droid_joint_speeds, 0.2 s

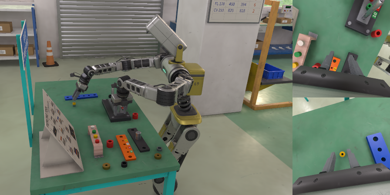R joints 75 22 -75 56 -118 62 24, 682 -163 68, 49 9 -87, 18 -98 0, 36. L joints 103 61 -102 119 -81 73 -14, 398 194 133, 8 -23 -97, -94 -33 0, 46. Torso joints 416. Base. Camera 505 1631 861, -16 -90 -40, -99 15 6

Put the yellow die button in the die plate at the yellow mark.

[0.00, 0.00, 0.00, 0.00, 0.00, 0.00, 0.00, 0.67, -0.23, 0.93, 0.02, -0.13, 0.06, -0.14, -0.91, 0.58, 0.000, 0.000, 0.000, 0.00]
